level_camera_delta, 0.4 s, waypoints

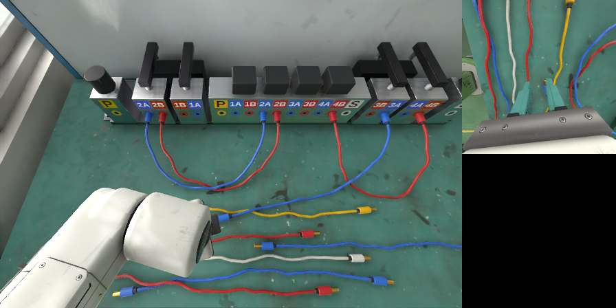R -66 460 13, -1 100 5, -25 -5 97, 30. Base. Head 0 67. Camera 544, 0 92 39, 100 0 0

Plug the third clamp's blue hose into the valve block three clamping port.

R543493509530508503500 B500500500
